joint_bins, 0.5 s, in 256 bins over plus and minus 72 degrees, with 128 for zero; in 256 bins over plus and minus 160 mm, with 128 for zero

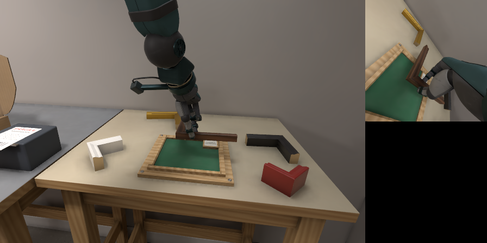R joints 20 43 113 -12 -25, 575 -184 76, -5 -25 -97, 100 0 -5, 8, tips 16 30 124, 15 62 126, 7 45 64. Torso joints 730. Camera 98 -302 296, 89 28 -36, 31 -95 2

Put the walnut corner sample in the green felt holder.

127 124 152 106 128 0 128 128 128 128 128 128 128 128 128 128
